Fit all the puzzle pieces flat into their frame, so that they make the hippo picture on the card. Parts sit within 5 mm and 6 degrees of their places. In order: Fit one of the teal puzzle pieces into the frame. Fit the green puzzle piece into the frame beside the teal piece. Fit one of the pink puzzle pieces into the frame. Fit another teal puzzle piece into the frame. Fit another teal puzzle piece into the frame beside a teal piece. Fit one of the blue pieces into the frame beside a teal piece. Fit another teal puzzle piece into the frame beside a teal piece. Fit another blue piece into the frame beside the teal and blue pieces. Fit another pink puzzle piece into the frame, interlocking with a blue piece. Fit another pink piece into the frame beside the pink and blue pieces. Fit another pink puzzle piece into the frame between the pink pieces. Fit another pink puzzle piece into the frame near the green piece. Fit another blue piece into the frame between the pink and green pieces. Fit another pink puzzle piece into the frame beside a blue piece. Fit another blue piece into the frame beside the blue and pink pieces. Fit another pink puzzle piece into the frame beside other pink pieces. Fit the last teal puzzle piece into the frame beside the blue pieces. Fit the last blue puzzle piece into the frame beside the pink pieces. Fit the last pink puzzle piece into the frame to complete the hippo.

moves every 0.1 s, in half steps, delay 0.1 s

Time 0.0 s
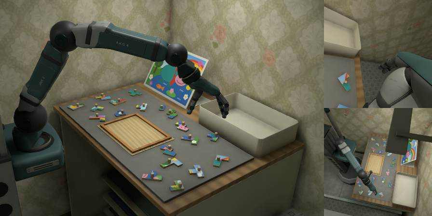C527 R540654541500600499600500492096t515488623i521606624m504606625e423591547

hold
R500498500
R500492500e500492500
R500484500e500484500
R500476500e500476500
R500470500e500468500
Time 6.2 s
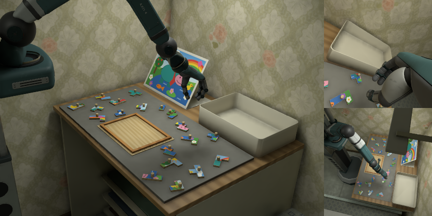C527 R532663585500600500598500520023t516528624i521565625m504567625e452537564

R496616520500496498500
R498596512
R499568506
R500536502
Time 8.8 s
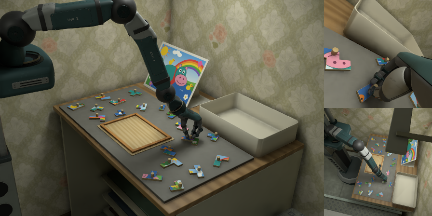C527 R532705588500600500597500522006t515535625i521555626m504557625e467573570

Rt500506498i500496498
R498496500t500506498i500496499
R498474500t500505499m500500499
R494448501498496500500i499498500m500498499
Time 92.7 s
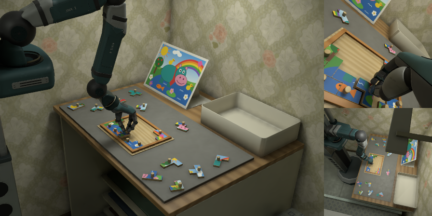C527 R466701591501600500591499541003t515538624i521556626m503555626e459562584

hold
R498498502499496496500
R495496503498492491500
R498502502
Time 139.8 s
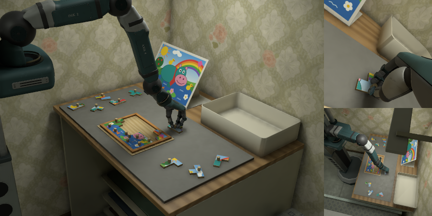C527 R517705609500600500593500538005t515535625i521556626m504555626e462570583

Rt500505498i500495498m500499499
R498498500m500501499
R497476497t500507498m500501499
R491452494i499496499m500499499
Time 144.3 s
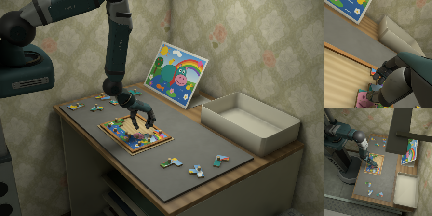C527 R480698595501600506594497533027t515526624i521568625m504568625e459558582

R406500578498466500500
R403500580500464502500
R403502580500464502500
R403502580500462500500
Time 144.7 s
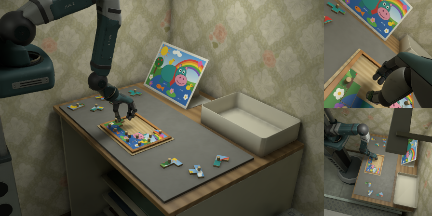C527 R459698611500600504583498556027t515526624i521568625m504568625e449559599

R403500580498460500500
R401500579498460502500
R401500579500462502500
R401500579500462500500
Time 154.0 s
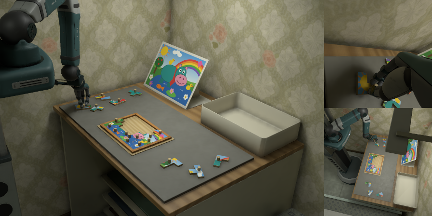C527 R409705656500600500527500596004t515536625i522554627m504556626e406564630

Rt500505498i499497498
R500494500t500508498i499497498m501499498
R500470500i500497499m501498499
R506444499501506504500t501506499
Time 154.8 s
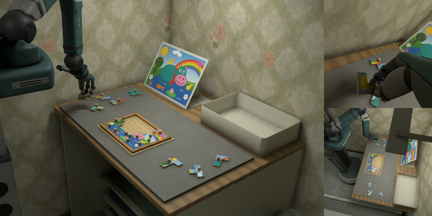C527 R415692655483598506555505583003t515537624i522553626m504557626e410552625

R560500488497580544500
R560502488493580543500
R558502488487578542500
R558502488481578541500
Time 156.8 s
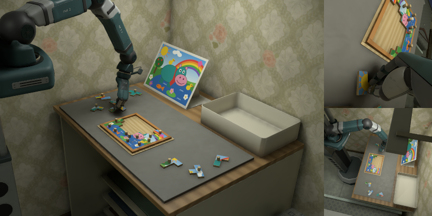C527 R451704650460587529514537408003t516537625i521552625m504557626e434574619

hold
R498502500i499500500
hold
hold
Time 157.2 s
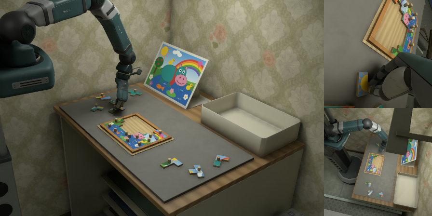C527 R450705651460587529515537408001t516537625i521551625m504556626e434575620

R500500498502500498500t499504499m500497499
Rt500501500m500499500
R502500498502500498500t500499500i500501500m500501500
R502500500t500497500i500503500m500503500
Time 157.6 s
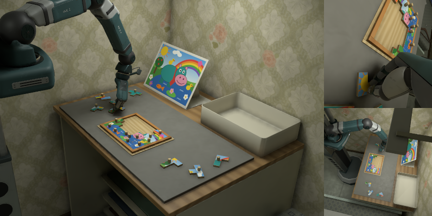C527 R450705651461587530516538409002t516536625i520551625m504557626e434574620

R500496500t500495500i500506500m500505500
R498490500502498500500t499488499i501516500m500511499
R500474498506492499500t499491500i501514501
R500460500513484499500t499494500m500506500
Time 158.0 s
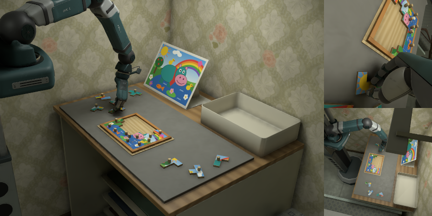C527 R450703651460587531517540410018t516529625i521561625m504564625e433573619

R500468500528464496500
R500484498539444490500
R500494498545434483500t500501500
R500498498542432476500
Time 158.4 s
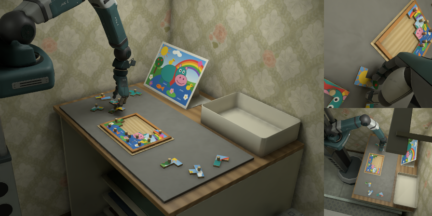C527 R450697651454581536546557431027t515525625i521567626m504568626e433561616

R498500500539434469500
R496500499536434465500
R496498501531432462500
R496498501523432458500
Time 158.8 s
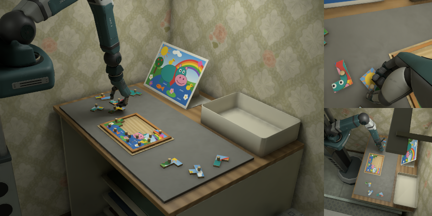C527 R449697651455583534586551489026t515526625i521567626m504568626e433555614

R495498503517432457500
R493498505510430453500
R491498504504430454500
R491500504495432454500
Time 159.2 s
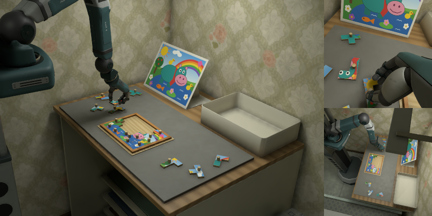C527 R449697651468592523591523535026t515526625i521567626m504568626e432556614

R491502506491432457500
R491506506486436460500
R491516506486450468500
R493522505490466479500
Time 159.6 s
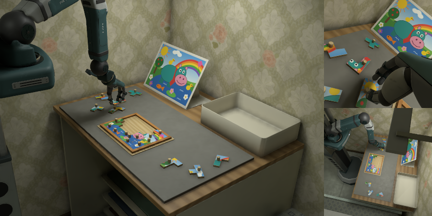C527 R448699652494600504564501577026t515526625i521567626m504568626e430559617

R496516501494482491500
hold
hold
hold
R500504502497492495500t500506500i500494500m500494500
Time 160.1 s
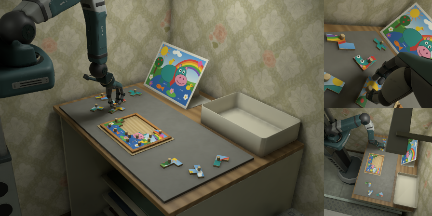C527 R448701651498600501558500581026t515526625i521567626m504568626e430560618

R498510502496486491500
R498516502495488493500t500506500i500494500m500494500
R498518500t500506500i500494500m500494500
R500514500t500505500i500494500m500494500
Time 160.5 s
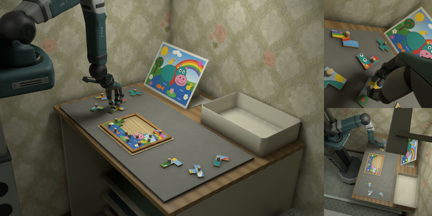C527 R448703652503600498552500586015t515532625i521562626m504562626e430562619

R500510500t500505500i500494500m500494500
Rt500506499i500493499m500494499
Rt500501499i500499499m500494499
R500500500t500504499i499497499m500498499
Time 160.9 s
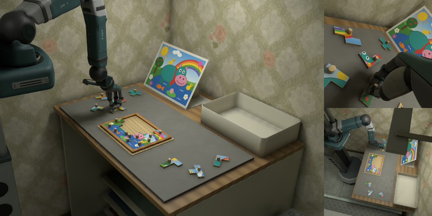C527 R448705652503600498551500586005t515536625i522556626m504556626e430565620

Rt500507498i499496499
R500496500t500507498i499496499m501500499
R500478498t500505498
R506458493500502500500
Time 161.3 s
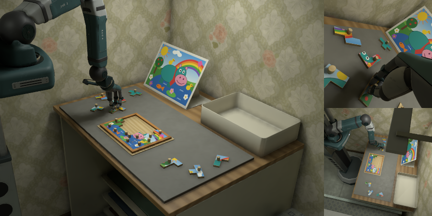C527 R448705652503600498551500586004t515537625i521555626m504555626e430564620

R524450472502512502500i500497499m500498499
R546456448503524505500
R562474431503532507500
R567494424503534507500
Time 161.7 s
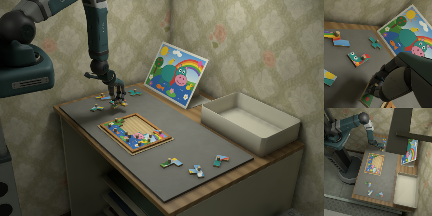C527 R453695646501600499559500581004t515536624i521555626m504556625e433555614

R565510426505534505500t500505499
R556520436503528503500
R533526460502516502500
R514528484
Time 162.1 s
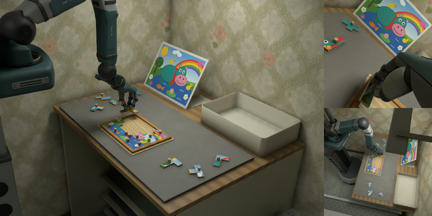C527 R465697631497600502577501564004t515537624i521555626m504556625e443556605

R505518497
hold
R501500496
hold
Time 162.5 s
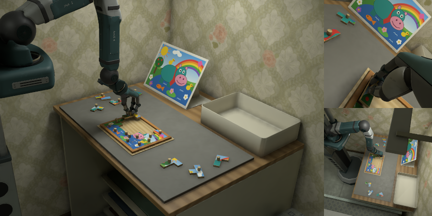C527 R467701629497600503579501562004t515537624i521555626m504556625e445560604

R500500500500500500500
hold
hold
R500500498503500495500
R500502498506498491500
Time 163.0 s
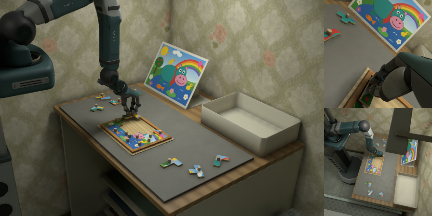C527 R467701629497600503579501562004t515537624i521555626m504556625e445560604

R498506500
R498510500
R500510500
R502510500
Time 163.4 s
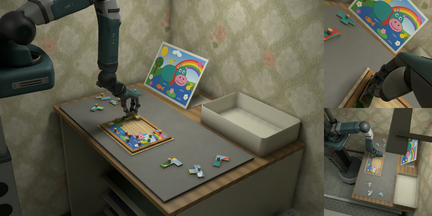C527 R467702629501600505578496563004t515537624i521555626m504556625e446562605

R499510504
R499508506
R499506504
hold
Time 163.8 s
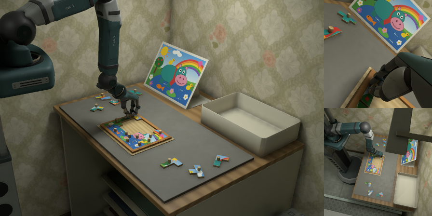C527 R467704630500600505578496563004t515537624i521555626m504556625e446564606

hold
R500502500502500498500t501504499
R498502500503500497500t500501500i500499500m500499500
Rt500499500i500501500m500501500
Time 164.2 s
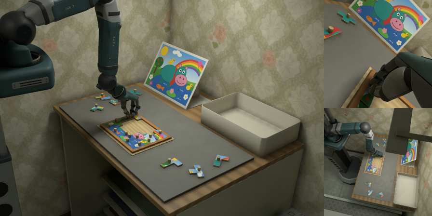C527 R467704630501600506578495563004t515536625i521555626m504555625e446565606

R500500500t500497500i500503500m500504500
R500498500t500495500i500505500m500506500
R500490498t500488499i500514499m500511499
R504476489500502500500t500491500i500511500m500509500
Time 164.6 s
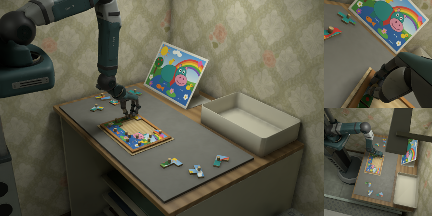C527 R467703630502600506578494563015t515531625i521561626m504562625e446564606

R514466474500506500500t500495500i500507500
R528474443500516500500
R543488415498522500500
R550496400498526502500
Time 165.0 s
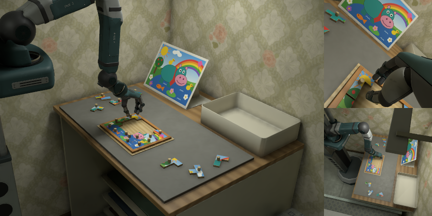C527 R473698618503600506584495554027t515526625i521568626m504568625e450559597

R553500395498528502500
R553500393498528502500
R553500393498528502500
R553500393498528502500
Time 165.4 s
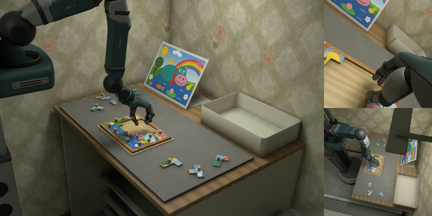C527 R482698599502600504593496537027t515526625i521568626m504568625e457559586

R553500393498528502500
R552500390498526502500
R552500390496526501500
R554500391498526502500
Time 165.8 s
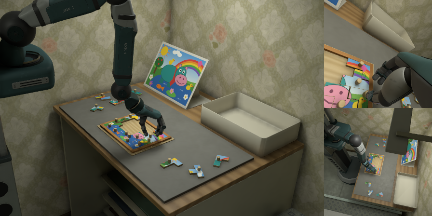C527 R494698576502600502599498517027t515526625i521568626m504568625e463558568

R553500393498526502500
R551500394498524502500
R546502399498520502500
R535510422498516502500
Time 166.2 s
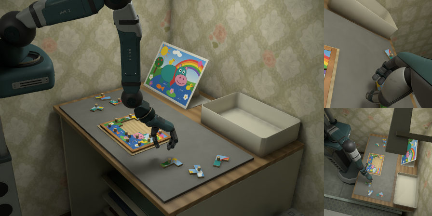C527 R505698554500600501600500498027t515526625i521568626m504568625e465558552

R523516448498510500500
R512512472498504500500
hold
hold
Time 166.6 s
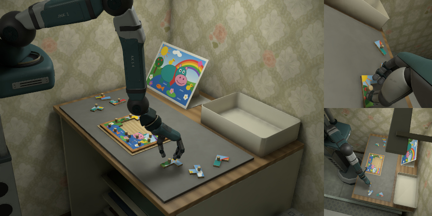C527 R509701545500600500600500492027t515526625i521568626m504568625e466561544

hold
R502506500t500506500i500494500m500495500
R504512501
R502516500t500506500i500493500m500495500
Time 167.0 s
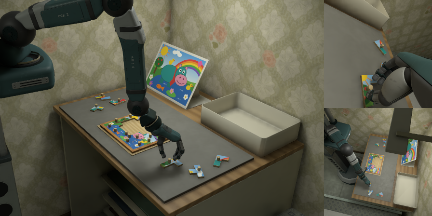C527 R509702544500600500600500492022t515528625i521565626m504566625e466562544

R500516500t500505500i500493500m500495500
R500514500t500505500i500493500m500495500
R500510500t500505500i500493500m500495500
Rt500505500i500493500m500495500
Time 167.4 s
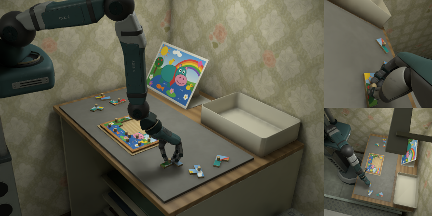C527 R510705544500600500600500492009t515534625i521557626m504559625e467565544

Rt500500499i500498499m500495500
Ri500499499m500495500
Rt500505499i499493498m500499499
R500496500t501509498
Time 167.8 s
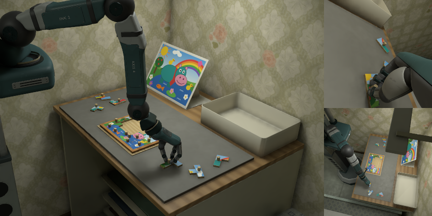C527 R510705544500600500600500492005t515533625i521552626m504554626e467566544

R500472500
R497448505502502500500t500508498i500499499m500498498
R481440533508504500500t499505499m501496498
R462446562514506501500
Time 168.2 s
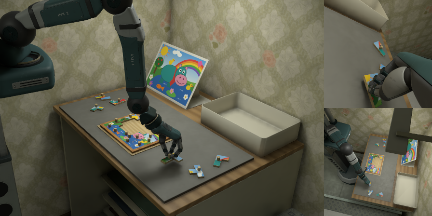C527 R509698546500600501600500491000t516538624i521549625m504558625e465560545

R452468582520508502500t499504499i500499500
R445490595522508505500
R442500600523508507500
R442500600523508509500
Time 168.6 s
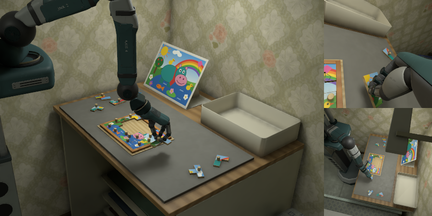C527 R496692567498598518599505485000t515537625i521547625m504558626e462551558

R444500601520506510500
R444502603520504512500
R443502604517504516500
R444504603517504518500
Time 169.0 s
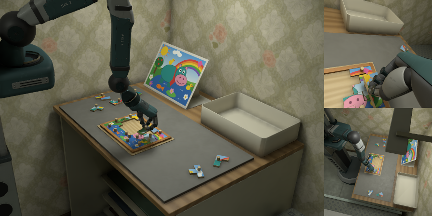C527 R485692586491595531597515482000t515537625i521548625m504558626e460551569

R447518595512504519500
R454532582508502518500
R472538553506502511500
R487540522
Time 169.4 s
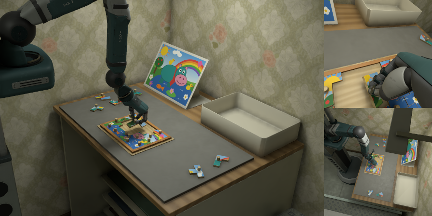C527 R474697605480590539594529482001t515537625i521548625m504558626e455553585

R494530511502498500500t500504499
R496518511500496498500
R495512513500496500500m500497499
R494508511500496500500
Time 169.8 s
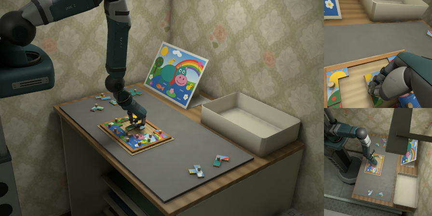C527 R473703608479590539594529483000t516537625i521547625m504557625e456560589

R494506507
hold
hold
R500500500t499507498
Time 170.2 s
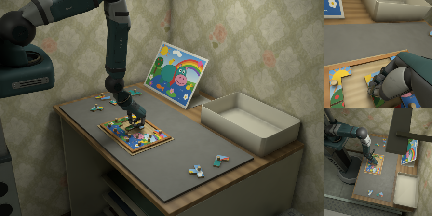C527 R473703609479590539594529485001t516536625i521547625m504556624e456561590

hold
hold
hold
R500500500
